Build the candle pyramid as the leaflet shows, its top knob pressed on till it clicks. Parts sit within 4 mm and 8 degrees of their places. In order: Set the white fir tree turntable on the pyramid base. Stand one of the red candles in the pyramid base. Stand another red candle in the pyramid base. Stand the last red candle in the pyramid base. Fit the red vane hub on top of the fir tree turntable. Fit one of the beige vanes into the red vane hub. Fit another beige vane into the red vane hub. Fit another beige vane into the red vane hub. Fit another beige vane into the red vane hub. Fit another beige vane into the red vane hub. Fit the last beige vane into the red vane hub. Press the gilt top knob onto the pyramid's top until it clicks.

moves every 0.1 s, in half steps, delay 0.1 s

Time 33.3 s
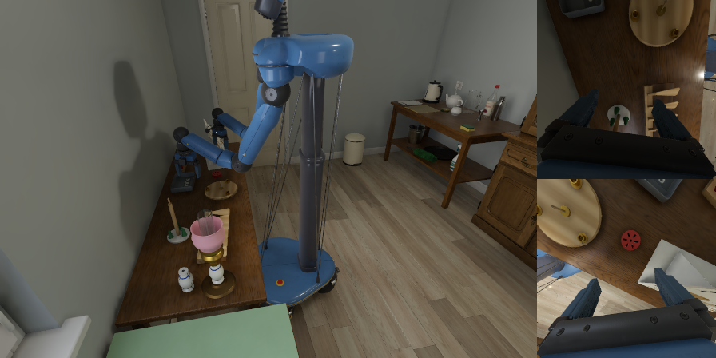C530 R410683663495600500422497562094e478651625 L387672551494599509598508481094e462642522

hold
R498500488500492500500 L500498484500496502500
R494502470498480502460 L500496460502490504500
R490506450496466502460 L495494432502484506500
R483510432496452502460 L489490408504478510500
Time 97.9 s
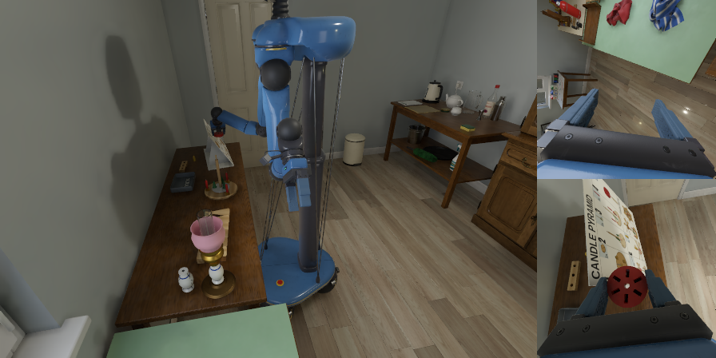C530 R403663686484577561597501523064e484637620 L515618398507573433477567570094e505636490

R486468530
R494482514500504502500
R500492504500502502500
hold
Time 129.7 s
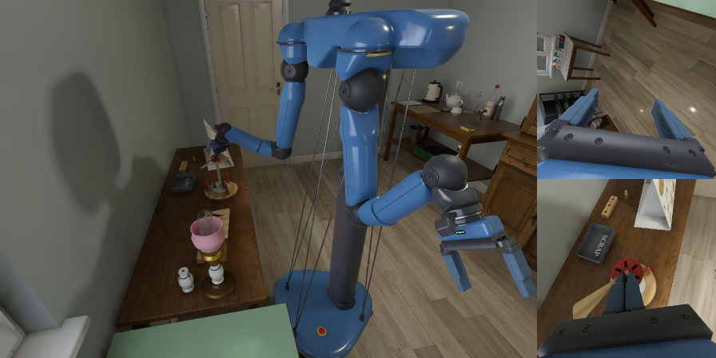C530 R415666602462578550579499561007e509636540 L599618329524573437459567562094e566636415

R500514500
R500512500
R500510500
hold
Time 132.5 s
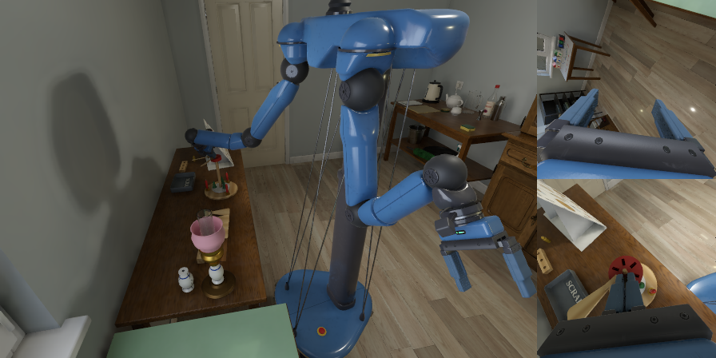C530 R411670602524578558593499463007e474622547 L599618329524573437459567562094e566636415

R500500500500500500508
hold
hold
R498496500
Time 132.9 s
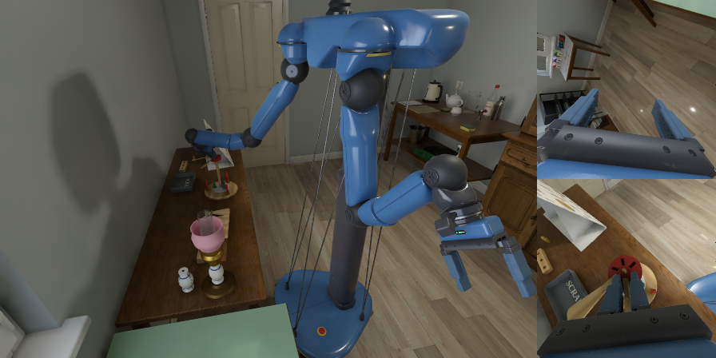C530 R411670602524578558593499462016e474622547 L599618329524573437459567562094e566636415

R497478495
R495460486500498500521
R492454465500488500500
R488456441500476500500
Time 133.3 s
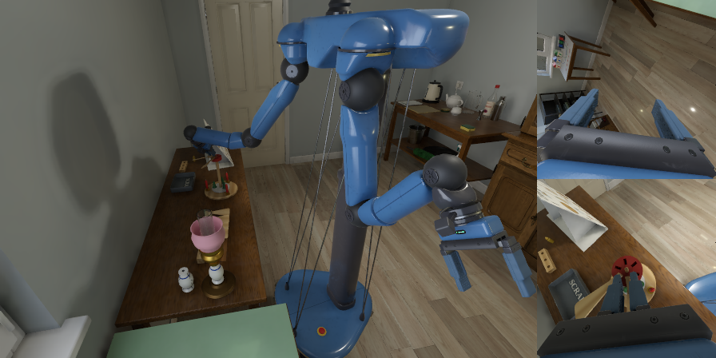C530 R410664600523578559593500464015e473622546 L599618330524573437459567562094e566636415

R488470427502468500500
R490488419502464500500
R492502419502462500500
R491510423502462500500
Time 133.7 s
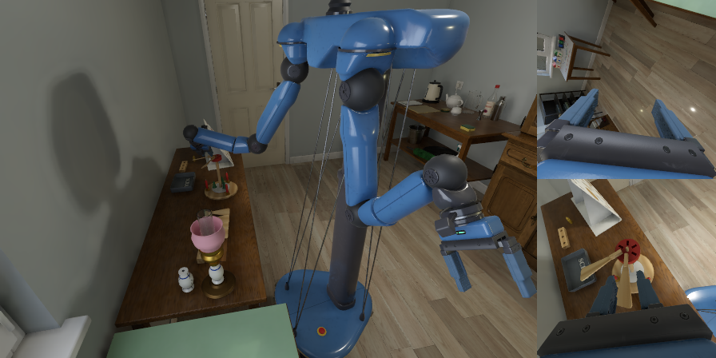C530 R407659583507577563599500489036e480627539 L599618329525573437459567562094e566636415

R492516428502462500500
R494520428502462500500
R497526431501464502500
R498528434500464502500
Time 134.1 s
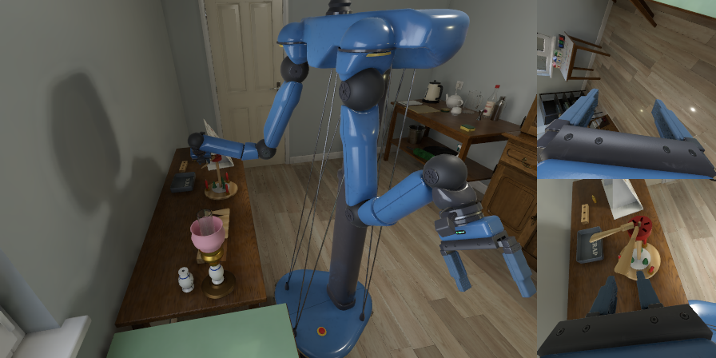C530 R405662567488576564598501518036e490631533 L599618330525573437459567562094e566636415

R500530436500462500500
R499534438502462500500
R501536438501462502500
R503536439501462502500
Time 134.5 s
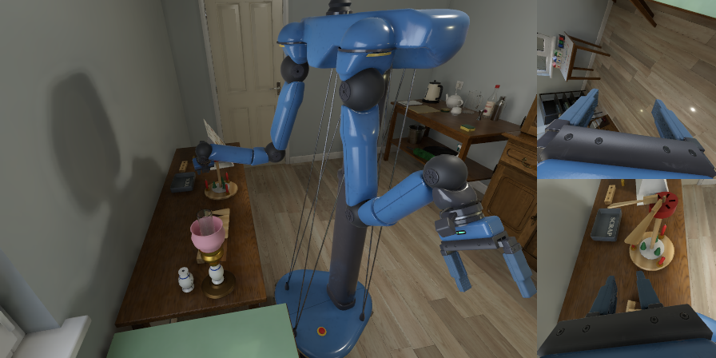C530 R405669552470575559589501545036e500634531 L599618329524573437459567562094e566636415

R505538441502462500500
R505538441500462500500
R505538439500462500500
R505538439501462502500
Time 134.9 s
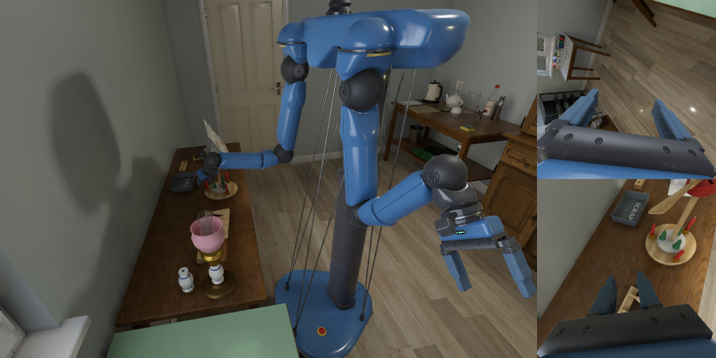C530 R406678539454574548573501568036e510636531 L599618329524573437459567562094e566636415

R509540440500462502500
R510538438500462500500
R510538438502462500500
R512538437500462500500
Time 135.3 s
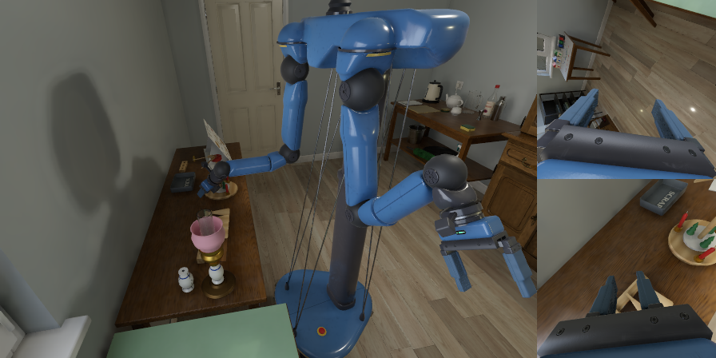C530 R408686525441573534550501587036e517637532 L599618329524573437459567562094e566636415

R512540435500462500500
R512540435500462500500
R515542432500462500500
R516542430500462502500
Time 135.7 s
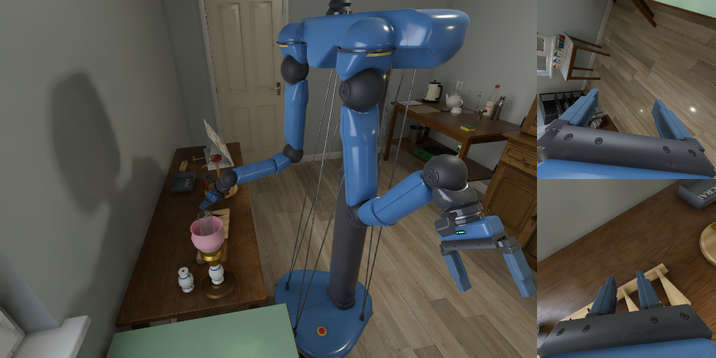C530 R411695511434573516523500597036e521637533 L599618329524573437459567562094e566636415

R516544430498462500500
R515544434498466500500
R511538449500474500500
R507530465500482500500
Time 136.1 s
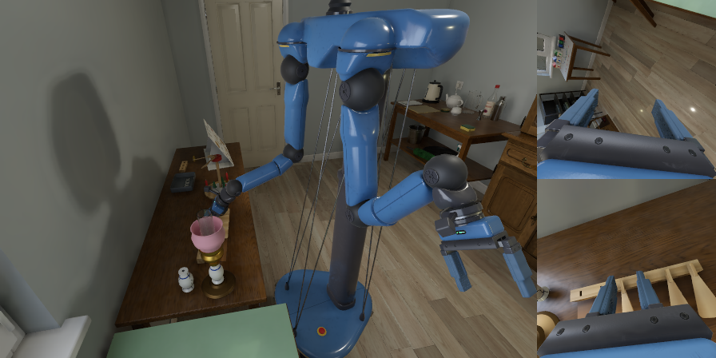C530 R414705496432573498497500600036e522637533 L599618329524573437459567562094e566636415

R503516482
hold
hold
hold
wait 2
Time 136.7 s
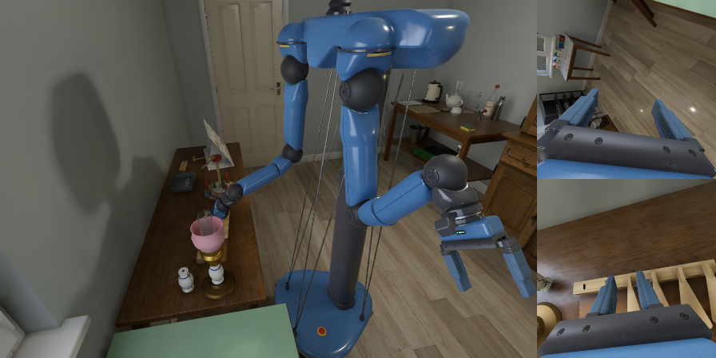C530 R415708493432573494492500600036e520637532 L599618329524573437459567562094e566636415

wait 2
R494518500500500500486
R487536501
R484546500500498502500
R484546498
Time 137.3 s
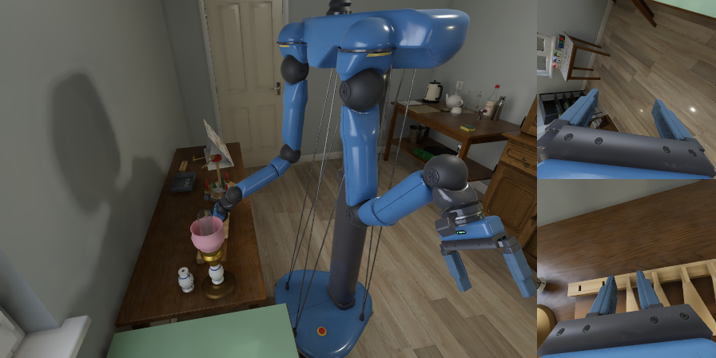C530 R413713493432573494491500600036e518637531 L599618329524573437459567562094e566636415

R488540499
R492528500
R496514499
hold
